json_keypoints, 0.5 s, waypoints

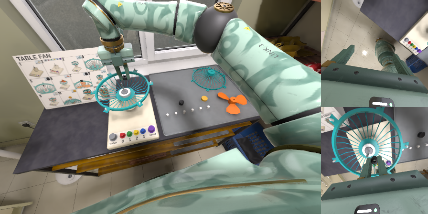R 544 7 259, 0 0 -100, -9 -100 0, 18. L 305 418 386, 0 0 -100, 28 -96 0, 110. Base. Head -18 55. Camera 145 -22 556, 55 -18 -82, -32 -95 0
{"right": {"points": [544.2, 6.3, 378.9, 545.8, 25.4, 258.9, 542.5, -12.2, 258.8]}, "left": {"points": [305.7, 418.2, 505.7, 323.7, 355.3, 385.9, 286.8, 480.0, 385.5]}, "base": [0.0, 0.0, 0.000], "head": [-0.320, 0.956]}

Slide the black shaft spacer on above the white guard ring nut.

{"right": {"points": [548.0, 29.1, 377.8, 549.2, 39.3, 257.8, 548.3, 19.3, 257.7]}, "left": {"points": [305.6, 417.7, 505.9, 323.6, 354.7, 386.2, 286.7, 479.4, 385.7]}, "base": [0.1, -0.1, 0.000]}
